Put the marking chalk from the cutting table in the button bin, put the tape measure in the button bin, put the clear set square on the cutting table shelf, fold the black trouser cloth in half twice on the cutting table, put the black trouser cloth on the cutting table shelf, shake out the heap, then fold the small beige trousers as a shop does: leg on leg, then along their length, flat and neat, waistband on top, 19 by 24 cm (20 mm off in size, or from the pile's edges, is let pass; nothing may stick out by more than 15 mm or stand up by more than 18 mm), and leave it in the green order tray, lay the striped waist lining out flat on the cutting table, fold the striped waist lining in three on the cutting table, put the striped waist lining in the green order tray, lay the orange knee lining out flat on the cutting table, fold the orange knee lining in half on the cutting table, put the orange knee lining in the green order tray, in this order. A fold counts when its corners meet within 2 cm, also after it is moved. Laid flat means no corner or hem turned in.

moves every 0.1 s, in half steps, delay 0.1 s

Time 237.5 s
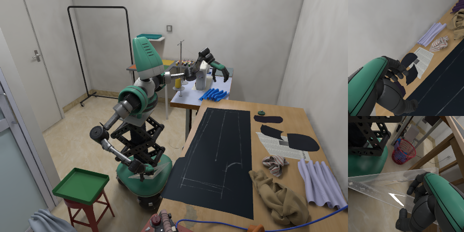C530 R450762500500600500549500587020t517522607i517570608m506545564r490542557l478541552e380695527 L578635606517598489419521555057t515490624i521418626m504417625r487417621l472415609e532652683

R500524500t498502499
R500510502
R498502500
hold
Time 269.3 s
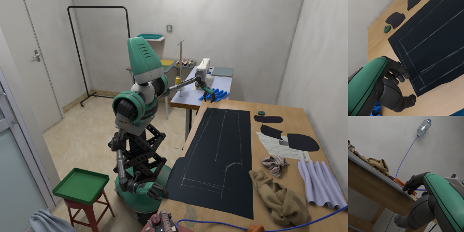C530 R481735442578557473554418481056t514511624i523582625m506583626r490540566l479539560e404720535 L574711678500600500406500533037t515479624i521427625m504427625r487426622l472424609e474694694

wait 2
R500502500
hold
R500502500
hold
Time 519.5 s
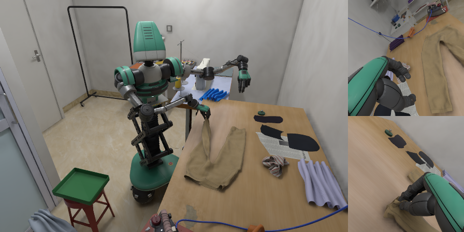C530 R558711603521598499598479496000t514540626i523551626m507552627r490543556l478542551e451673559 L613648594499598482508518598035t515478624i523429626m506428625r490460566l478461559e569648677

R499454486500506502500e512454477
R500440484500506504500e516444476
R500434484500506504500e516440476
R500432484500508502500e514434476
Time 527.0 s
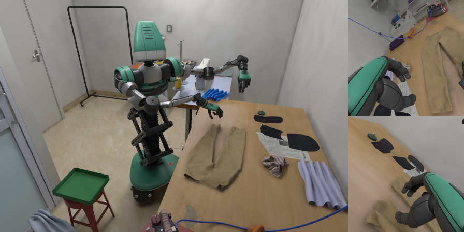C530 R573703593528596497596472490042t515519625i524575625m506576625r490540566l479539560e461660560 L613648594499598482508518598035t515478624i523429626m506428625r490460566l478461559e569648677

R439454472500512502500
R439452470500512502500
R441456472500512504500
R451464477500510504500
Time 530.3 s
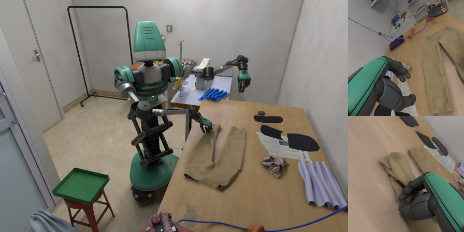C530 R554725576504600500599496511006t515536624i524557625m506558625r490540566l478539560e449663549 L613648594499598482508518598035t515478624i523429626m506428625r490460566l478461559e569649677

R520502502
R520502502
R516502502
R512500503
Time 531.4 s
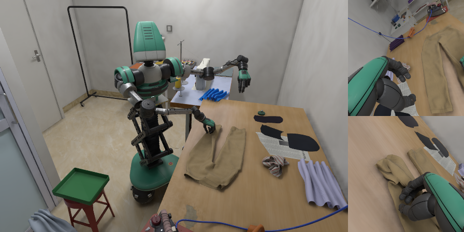C530 R560726577504600500599496511006t515536624i524557625m506558625r490540566l478539560e454663554 L613648594499598482508518598035t515478624i523429626m506428625r490460566l478461559e569649677

hold
R498500500
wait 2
R500500500
R500502500
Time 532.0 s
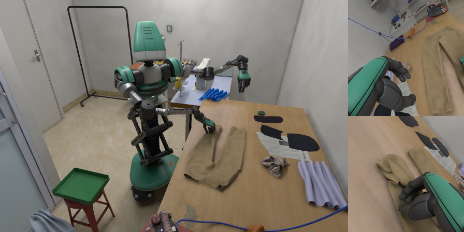C530 R560727577504600500599496511006t515536624i524557625m506558625r490540566l478539560e454663554 L613648594499598482508518598035t515478624i523429626m506428625r490460566l478461559e569649677

R500502500
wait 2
R500502500
hold
R500502500
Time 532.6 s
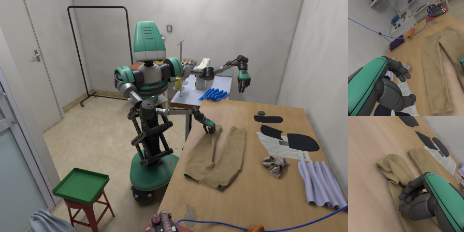C530 R560727577504600500599496511006t515536624i524557625m506558625r490540566l478539560e454664554 L613648594499598482508518598035t515478624i523429626m506428625r490460566l478461559e569649677

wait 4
R500502500
hold
Rt500499500
hold
hold
R500504500
R498506500
hold
L500500500
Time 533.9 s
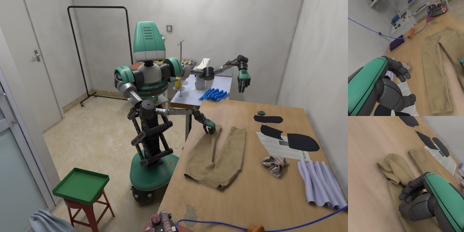C530 R560728577504600500599496511006t515536624i524557625m506558625r490540566l478539560e454664554 L612648594499598482508518598035t515478624i523429626m506428625r490460566l478461559e569649677

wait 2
Rt501495500i500504500m500503500
R500504502t501488500i500510500m500510500
Rt501481500i500515500m500518499
R500504504t501473500i500517501m500524499
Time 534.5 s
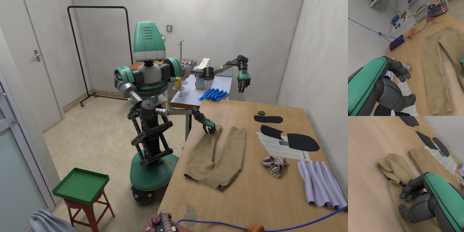C530 R560728577504600500599496511015t515533623i524563625m506563625r490540566l478539560e454664554 L612648594499598482508518598035t515478624i523429626m506428625r490460566l478461559e569649677

Rt501469499i500518501m500521500
R498504502t501466497i500518500m500516500
R498504502t501465495i500518500m500513501
R500504504t503469494i500518500m500514501
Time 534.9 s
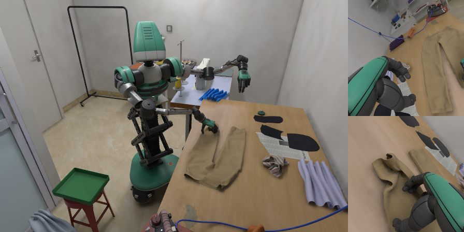C530 R561728578503600500599497511072t516499623i524585626m506588625r490540566l478539560e454664555 L612648594499598482508518598035t515478624i523429626m506428625r490460566l478461559e569649677

R500502504t504475493i500518499m500516501
R500500504t501491498i500514498m500515500
R500500504502500500500t497507503m500512499
Rt495509504i500502500
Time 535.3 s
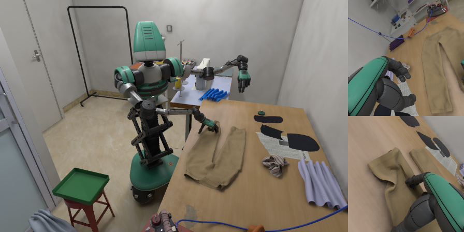C530 R561728579504600500599496511096t520479620i524606624m506606626r490540566l478539560e454664555 L612648594499598482508518598035t515478624i523429626m506428625r490460566l478461559e569649677

R500500504t497507503m500504499e502494500
R500498504m500499500
R500498504t500503501m500497500
R500500504m500496500
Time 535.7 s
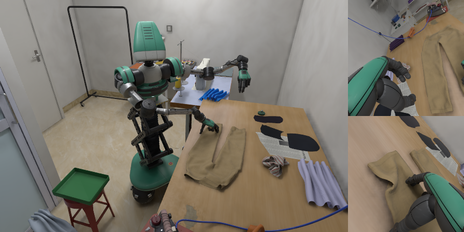C530 R561728579504600501599496511096t515487623i524606624m506610625r490540566l478539560e455664555 L612648594499598482508518598035t515478624i523429626m506428625r490460566l478461559e569649677

hold
R500500504
Rt500501500
R500498504500500498500
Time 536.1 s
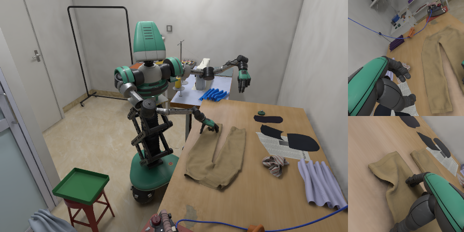C530 R561728580504600501599496511096t515487623i524606624m506607625r490540566l478539560e455664555 L613648594499598482508518598035t515478624i523429626m506428625r490460566l478461559e569649677

R500498504
hold
R500500504
hold
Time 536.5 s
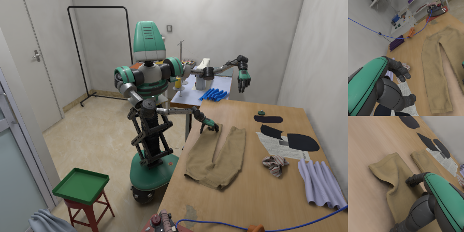C530 R561728580504600501599496511096t515488623i524606624m506607625r490540566l478539560e455664555 L613648594499598482508518598035t515478624i523429626m506428625r490460566l478461559e569649677

R500500504
hold
R500498504
hold
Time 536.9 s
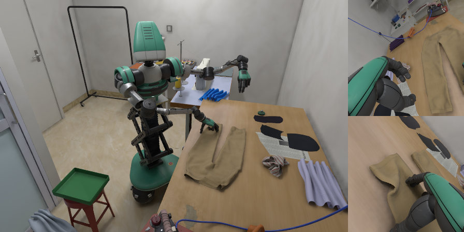C530 R561728581504600501599496511096t515488623i524606624m506607625r490540566l478539560e455664556 L613648594499598482508518598035t515478624i523429626m506428625r490460566l478461559e569649677

R502498504
hold
R500500504
hold
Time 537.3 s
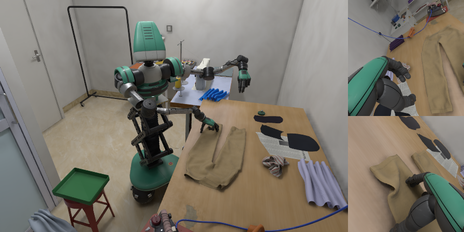C530 R562728582504600501599496511096t515488623i524606624m506607625r490540566l478539560e456664556 L613648594499598482508518598035t515478624i523429626m506428625r490460566l478461559e569649677

R500500504
hold
R500498504
hold
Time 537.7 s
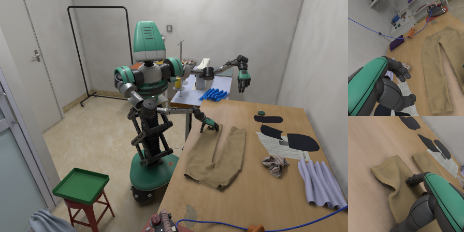C530 R562728583504600501599496511096t515488623i524606624m506607625r490540566l478539560e456664556 L613648594499598482508518598035t515478624i523429626m506428625r490460566l478461559e569649677

R500498502500500498500
hold
hold
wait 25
R496480500500504498500t500508502i500494502m500496501
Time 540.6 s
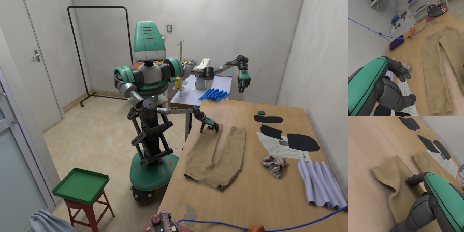C530 R562728583505600501599495511096t515488623i524606624m506607625r490540566l478539560e456664556 L613648594499598482508518598035t515478624i523429626m506428625r490460566l478461559e569649677

R494460497501508494500t500514502i500487502m500491501
R484440484501514492500t500517501i500484501m500487500
R473432471499520494500t500513500m500488500
R465432457499526494500t500511500i500491500m500489500e461478456
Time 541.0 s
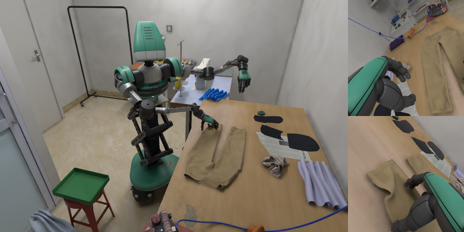C530 R560721582509600501599491505081t515500625i524594626m506598626r490540566l478539560e452663552 L613648594499598482508518598035t515478624i523429626m506428625r490460566l478461559e569649677

R460440448500530496500t500512500i500489500m500488500e459478458
R458444444500530498500i500488500m500488500
R458444444500530500500i500489500m500488500
R458444444500532500500t500503500i500495500m500489500
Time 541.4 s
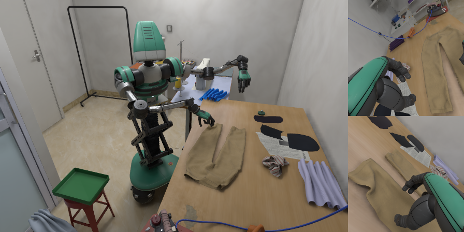C530 R552707571513599498598487485052t515514624i524580626m506583625r490540566l478539560e443659543 L612648594499598482508518598035t515478624i523429626m506428625r490460566l478461559e569649677

R456444444498532498500t500502500i500495500m500495500
R456444442498532498500t500503500m500496500
R458444442500530500500t500504500e469474477
R458444444500530500500t500502500i500498500e472470479
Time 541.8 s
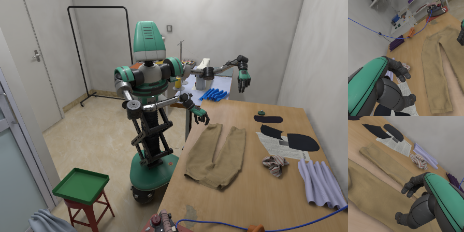C530 R543695559514599494591485462041t515518624i524573626m506574625r490540566l478539560e435655538 L613648594499598482508518598035t515478624i523429626m506428625r490460566l478461559e569649677

R458444444498532498500t500509499i499495499m500495499r500500498l501500498e472472481
R458444444498532498500t500502500i500499500m500499500r500500501l501500500
R460446446500530500500t499500500i500501500m500501500r500500501
R467456455500524500500t500497500l500500501
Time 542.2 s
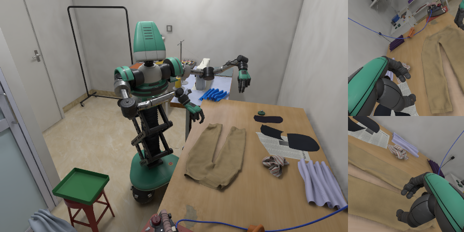C530 R534683547514599490580483442031t515524624i523570625m506570625r490540565l479539559e428650534 L613648594499598482508518598035t515478624i523429626m506428625r490460566l478461559e569649677

R475468468500518500500t500498500i500502500
R486484483
hold
hold
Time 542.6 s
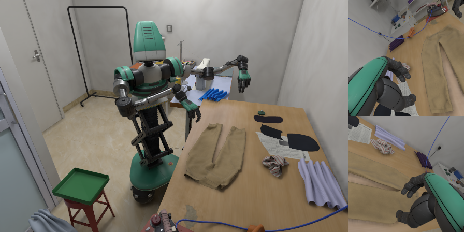C530 R528676540513599489572483432036t515521624i524572625m506573625r490540566l479539560e425647532 L612648594499598482508518598035t515478624i523429626m506428625r490460566l478461559e569649677

hold
B501498503
B504492513
B509484527
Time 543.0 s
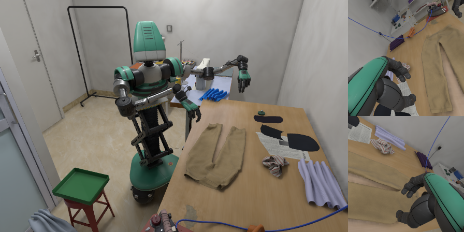C530 R529676540512599489572483433036t515521624i524573625m506573625r490540566l479539560e425647532 L613648594499598482507518598035t515478624i523429626m506428625r490460566l478461559e569649677

R498500496500502500500 B515475541
B519468553
B523462563
B526459570
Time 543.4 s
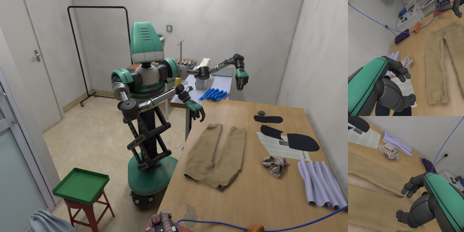C530 R536676540514599490580483442036t515521624i524573625m506573625r490540566l479539560e433647520 L612648605501598482494518598035t515478624i523429626m506428625r490460566l478461559e559649680

B528456574
B527456575
B527457573
B525460569
